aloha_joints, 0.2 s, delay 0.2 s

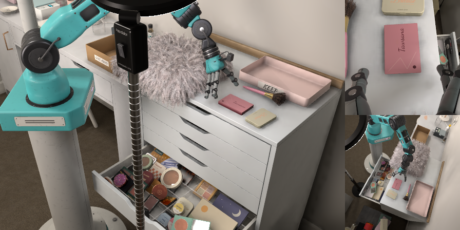R joints -17 51 87 32 21 135, 643 35 501, 39 -39 -83, -70 -71 1, 106, tips 0 -61 122, 19 85 110, 0 60 123, -19 84 111. Camera 442 -1106 1193, 1 82 -58, 100 -1 0
[-0.304, 0.898, 1.517, 0.558, 0.369, 2.351, 1.00, 0.000, -0.061, 0.122, 0.019, 0.085, 0.110, 0.000, 0.060, 0.123, -0.019, 0.084, 0.111]

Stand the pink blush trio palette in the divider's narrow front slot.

[-0.295, 0.946, 1.504, 0.547, 0.337, 2.365, 0.88, 0.000, -0.054, 0.122, 0.019, 0.086, 0.109, 0.000, 0.053, 0.123, -0.019, 0.087, 0.108]
